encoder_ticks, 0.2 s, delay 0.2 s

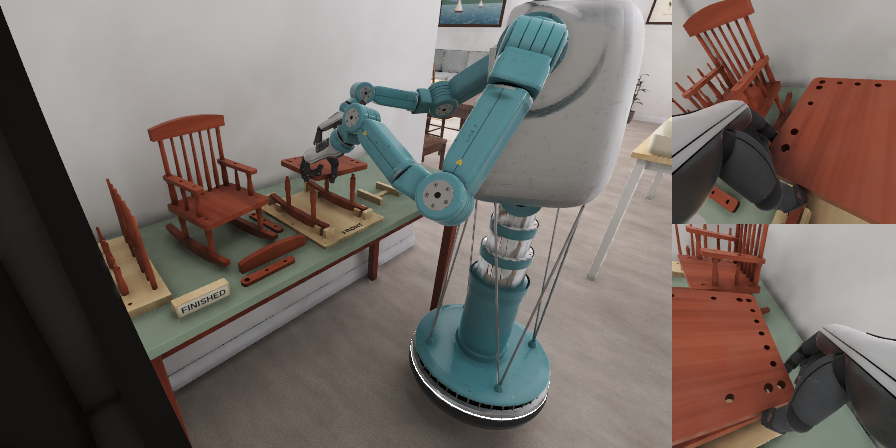R joints 56 7 -48 69 45 -60 24, 582 34 888, -16 33 -93, 92 40 -1, 30, tips 10 15 124, 14 78 125, 6 44 72. L joints 19 30 -18 118 14 -80 63, 507 233 889, 17 -33 -93, -89 -46 0, 35, tips 10 -13 124, 14 -83 125, 7 -43 71. Torso joints 320. Base. Camera 49 1034 1260, 39 -78 -49, -89 -45 0
2681,2126,1501,2838,2561,1367,2321,30,10,15,124,14,78,125,6,44,72,2260,2387,1842,3388,2211,1143,2765,35,10,-13,124,14,-83,125,7,-43,71,320,0,0,2048

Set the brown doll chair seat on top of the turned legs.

2690,2088,1495,2779,2552,1399,2312,16,16,18,124,15,76,125,6,44,72,2256,2398,1857,3360,2231,1182,2750,19,15,-15,124,16,-78,125,7,-43,73,320,0,0,2048
